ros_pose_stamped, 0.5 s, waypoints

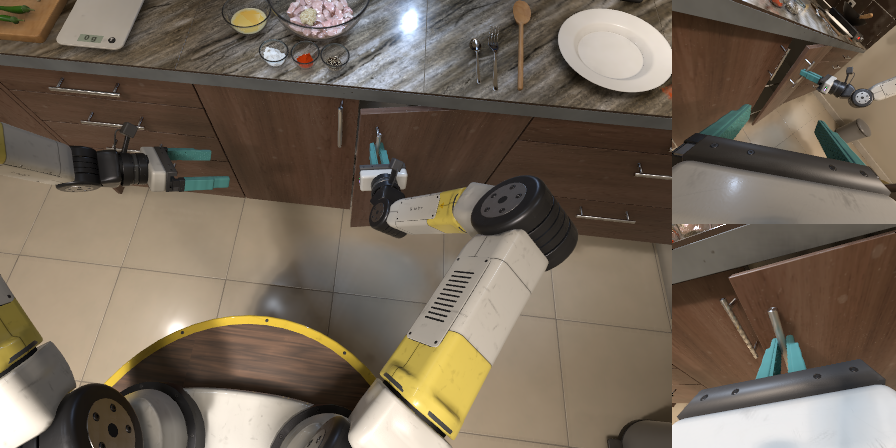R 785 -171 718, 92 16 -36, 17 -99 0, 12. L 618 198 823, 42 -75 -51, -71 -62 33, 110. Camera 191 -132 1586, 39 5 -92, 12 -99 0
right_pose: {position: {x: 0.7854, y: -0.1707, z: 0.7182}, orientation: {x: -0.822, y: -0.070, z: -0.563, w: 0.048}}
right_gripper: {position: 0.0118}
left_pose: {position: {x: 0.6175, y: 0.1984, z: 0.8230}, orientation: {x: 0.820, y: -0.287, z: 0.370, w: 0.330}}
left_gripper: {position: 0.1100}

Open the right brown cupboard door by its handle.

right_pose: {position: {x: 0.6735, y: -0.2189, z: 0.7157}, orientation: {x: -0.833, y: -0.090, z: -0.543, w: 0.059}}
right_gripper: {position: 0.0000}
left_pose: {position: {x: 0.6175, y: 0.1990, z: 0.8227}, orientation: {x: 0.820, y: -0.287, z: 0.370, w: 0.329}}
